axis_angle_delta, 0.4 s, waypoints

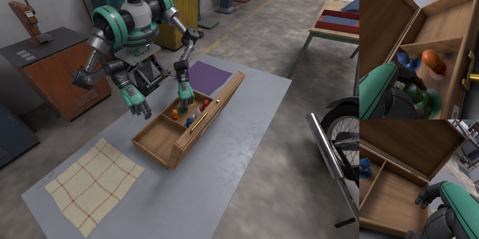R 462 -431 146, 9 -1 -100, 97 -23 9, 51, tips 15 14 124, 24 80 125, 6 80 125, -10 40 66, -21 39 60. L 524 -210 33, 7 -6 -100, -71 70 -9, 24, tips 15 -23 124, 24 -62 125, 6 -61 125, -10 -43 56, -22 -42 51. Base. Camera 923 -733 681, -42 51 -75, 80 59 -5

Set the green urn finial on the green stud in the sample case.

right position: 0.0 0.0 0.1; gripper: 5.1; thumb: 0.0 0.0 0.0; index: 0.0 0.0 0.0; middle: 0.0 0.0 0.0; ring: 0.0 0.0 0.0; little: 0.0 0.0 0.0
left position: 0.0 0.0 -0.8; rotation: -0.91 -0.41 -0.07 0.1; gripper: 0.9; thumb: 0.1 -1.8 -0.5; index: -0.1 0.8 -0.2; middle: 0.0 0.9 -0.4; ring: 0.0 0.0 0.0; little: 0.0 0.0 0.0
base: 0.0 0.0 0.0
